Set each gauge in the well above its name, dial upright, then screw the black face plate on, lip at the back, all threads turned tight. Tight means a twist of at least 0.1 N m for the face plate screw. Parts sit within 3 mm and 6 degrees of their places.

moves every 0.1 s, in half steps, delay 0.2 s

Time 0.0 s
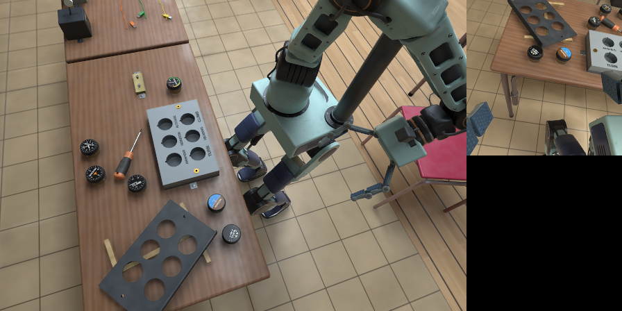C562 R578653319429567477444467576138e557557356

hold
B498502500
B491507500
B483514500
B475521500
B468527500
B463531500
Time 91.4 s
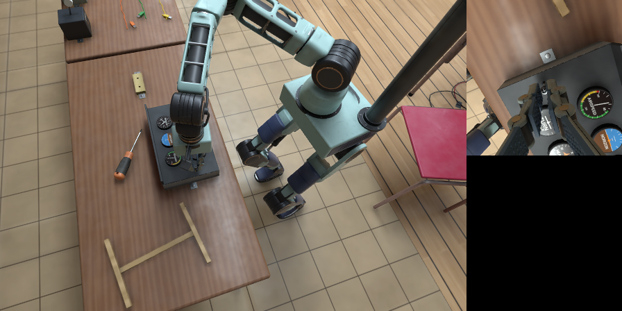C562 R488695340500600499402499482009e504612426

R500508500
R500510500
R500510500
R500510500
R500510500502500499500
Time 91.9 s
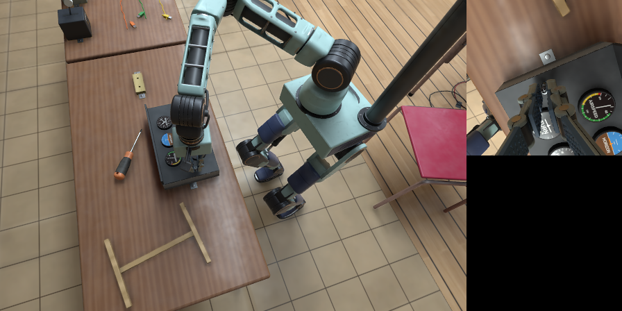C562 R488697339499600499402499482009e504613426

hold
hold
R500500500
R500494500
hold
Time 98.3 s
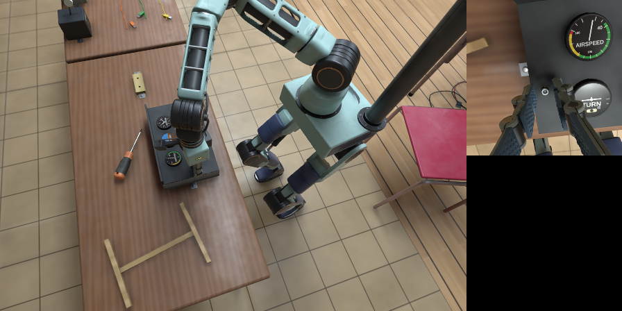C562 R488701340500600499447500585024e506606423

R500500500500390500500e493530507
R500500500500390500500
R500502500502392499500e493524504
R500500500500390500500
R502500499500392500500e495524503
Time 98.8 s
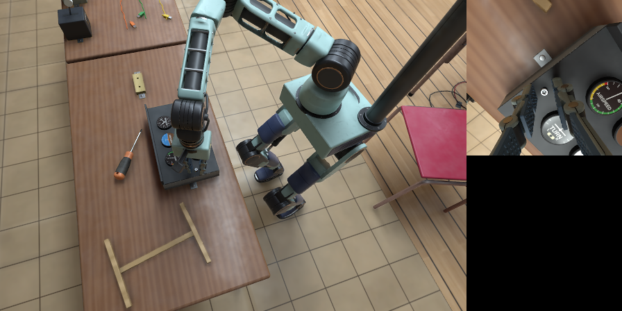C562 R488701340500600499400500498024e504613425

R501500502500392500500
R500500500500392500500e496524505
R498500501501392502500
R500502500500390500500
R500500500500392500500e497520502
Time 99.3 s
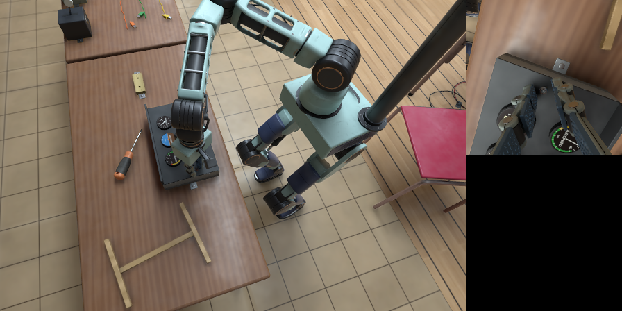C562 R488701340500600499451499413024e502620426

R500500500500392500500
R500500500500390500500e497516499
R500500500500390500500
R500500500500392500500e497516499
R500500500501398502500
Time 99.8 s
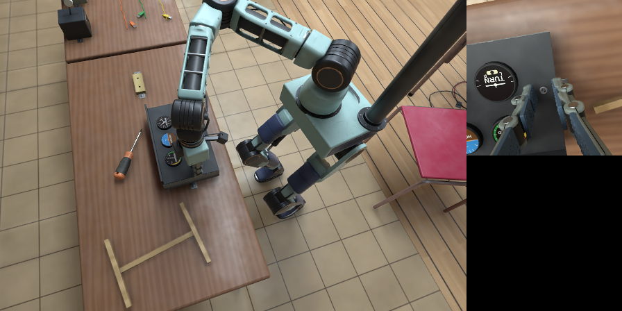C562 R488701340500600499550499413024e502624427

R500500500501436502500
R500500500500478500500
hold
hold
R500500500500500500476
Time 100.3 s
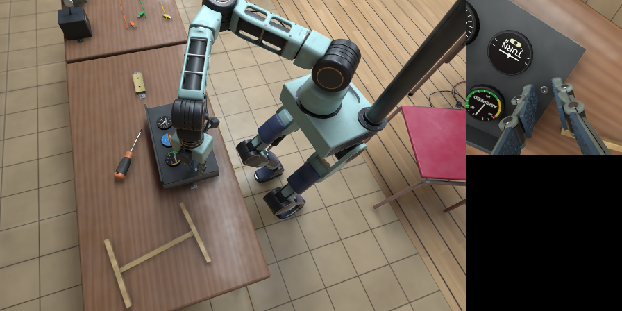C562 R488701340500600499590500456024e501626427

hold
hold
hold
R500500500
hold
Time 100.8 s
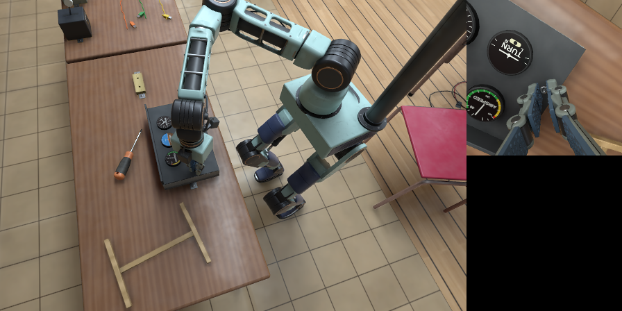C562 R488701340500600499590500456010e501626427

hold
hold
R500500500500546500500e500500500
R500500500500592500500
R500500500500608500500e501490497
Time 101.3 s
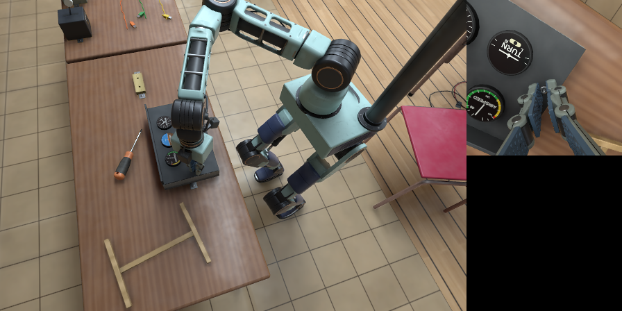C562 R488701340500600499588500452009e501626427

R500500500500610500500
R502500499500610500500e502486499
R502500499500610500500
R502500499499608498500e502484496
R502500499499608498500
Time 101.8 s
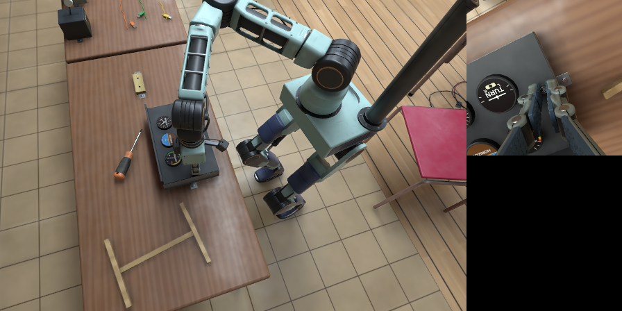C562 R488701340499600500505500400009e502623427

R501500497499608498500e502484496
R501500497500608500500
R501500497500608500500e503482498
R501500497500610500500
R500500496498610501500e504480495
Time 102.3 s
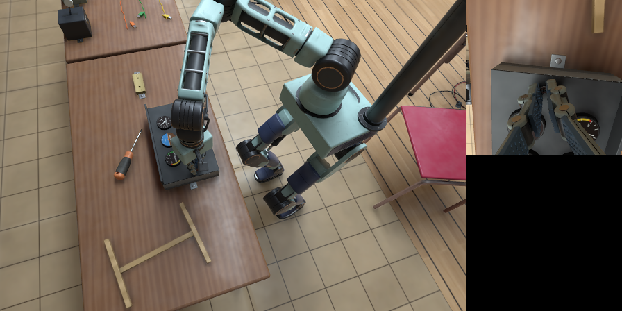C562 R488701340500600500417500444009e503618426

R500500496498610501500
R500500496498608501500e505478492
R500500496500608500500
R498500497498610501500e506476491
R498500497498610501500
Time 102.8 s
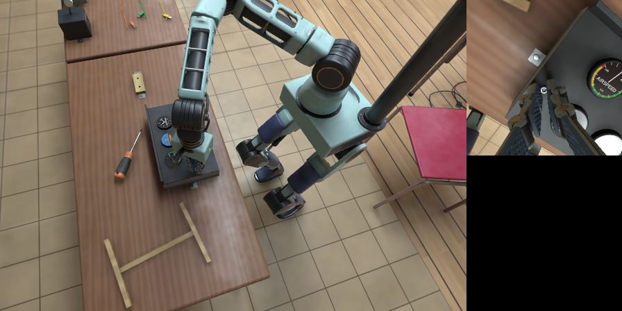C562 R488701340500600500410500543009e504612424

R498500497498610501500e507474489
R498500497500608500500
R496500498500608500500e509472487
R496500498501610502500
R496500498501610502500e510468486
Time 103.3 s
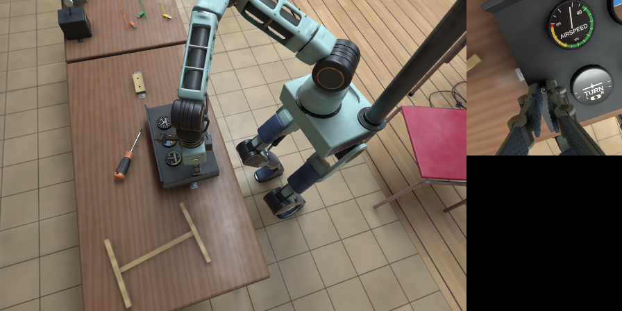C562 R488701340501600500492500600009e506604422

R497500499501608502500
R497500499501610502500e513466483
R497500499501610502500
R497500499500610500500e513466480
R498500501500600500500
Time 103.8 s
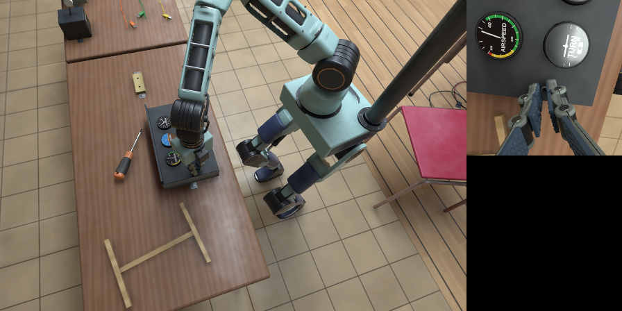C562 R488701339500600500582500558009e509596418

R498500501501564502500
hold
R500500500500504500500
hold
R500500500500500500515
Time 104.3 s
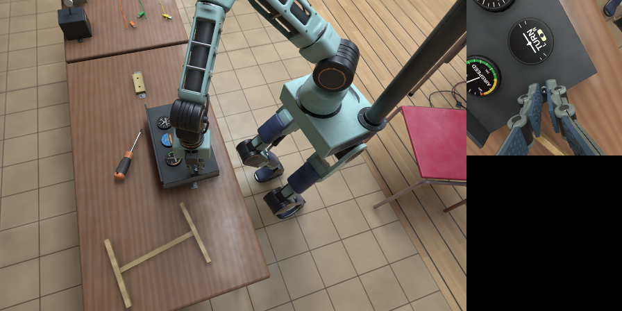C562 R488701339500600500600500502009e512589413

hold
hold
hold
hold
hold
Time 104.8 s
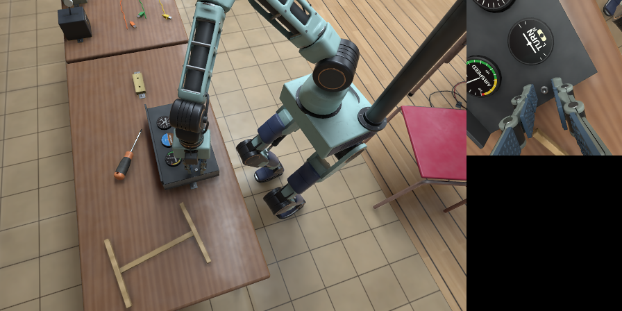C562 R488701339500600500600500502024e512589413

R500498500500454500500e492518514
R500498500500406500500
R498500501500392500500e484536524
R499498498500392500500
R500500500500392500500e487534520
R500500500500390500500
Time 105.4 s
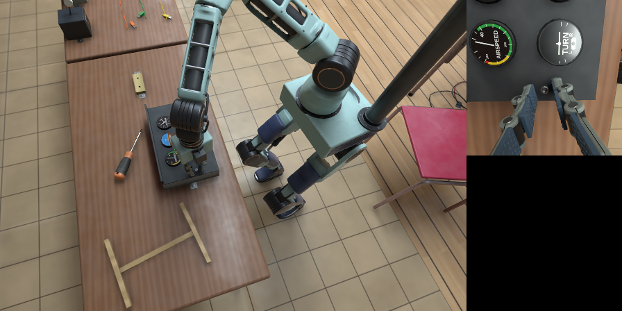C562 R488701340500600500578500562024e510594417

R500500500500390500500e489534516
R500500500500392500500
R500500500500390500500e490532514
R500500500500392500500
R500502500500392500500e491530513
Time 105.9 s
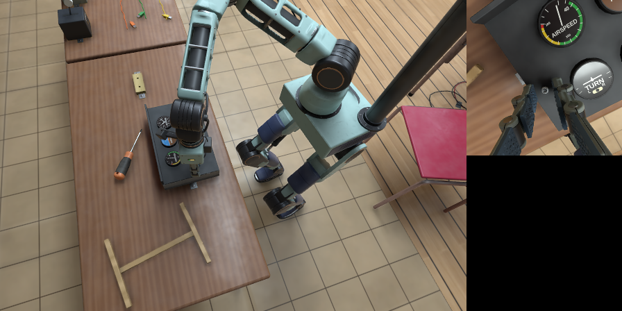C562 R488701340500600500486500599024e506603421

R500500500500390500500
R500500500500390500500e494528509
R500500500500390500500
R500502500500390500500e493526504
R500500500500392500500
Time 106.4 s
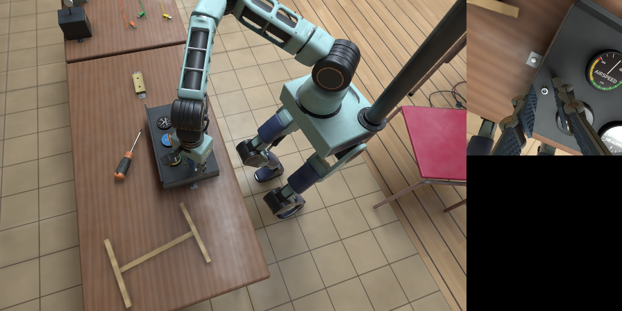C562 R488701340500600500408500539024e504611424

R500500500500390500500e494524506
R501500502500390500500
R500500500500392500500e496522505
R500500500500392500500
R500502500500390500500e497522502
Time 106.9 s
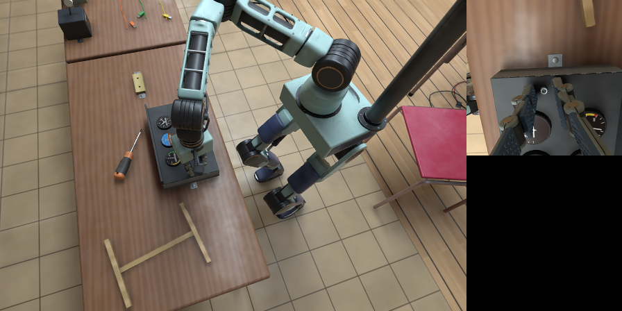C562 R488701340500600500420500440024e503617426

R500500500500388500500
R500500500500390500500e497520502
R500500500500392500500
R500502500500390500500e496518498
R500502500500390500500
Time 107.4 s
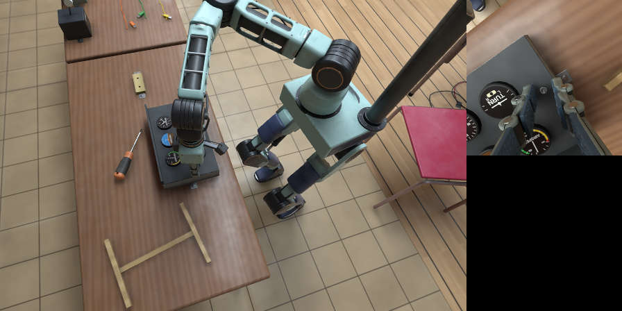C562 R488701340500600499510499401024e502623427

R500502500500390500500e497518499
R500502500501398502500
R500502500501438502500
R500500500500478500500
R500500500
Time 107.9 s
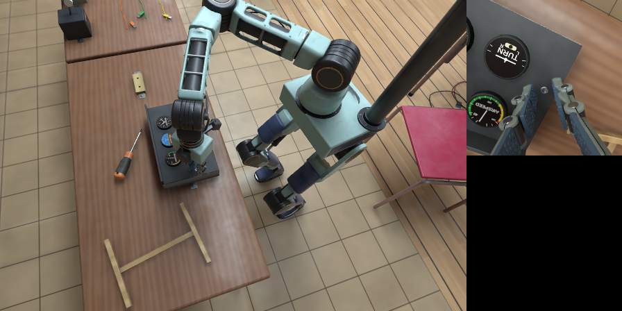C562 R488701340500600499588500453024e501627427

hold
R502500499500500500476
hold
R500500500
hold
